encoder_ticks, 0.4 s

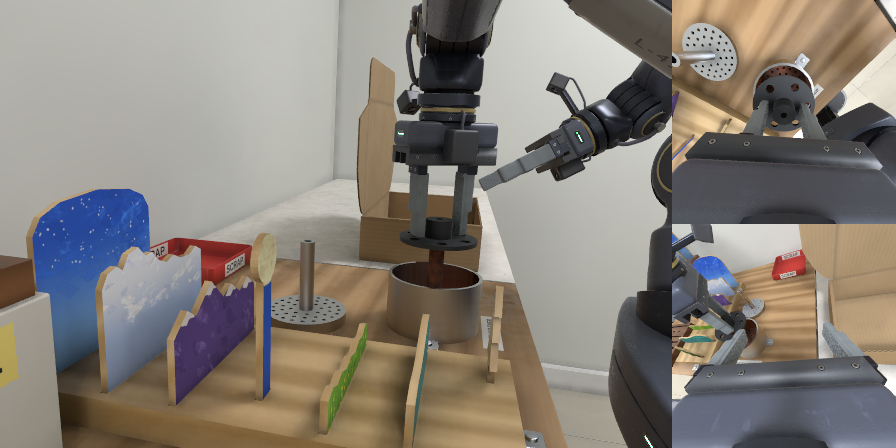R joints 58 -19 -5 147 71 55 56, 304 -299 170, 83 27 -48, 18 -96 -23, 110. L joints -15 59 56 87 -55 83 -153, 373 -122 126, 0 0 -100, -84 -54 1, 44. Torso joints 450. Base. Camera 338 478 246, 26 -94 -21, -96 -27 4
2711,1832,1987,3723,2856,2669,2684,110,1874,2724,2684,3036,1420,2988,308,44,450,0,0,2048

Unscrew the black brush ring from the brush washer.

2711,1831,1986,3723,2855,2670,2683,110,1875,2729,2691,3036,1411,2996,239,4,450,0,0,2048
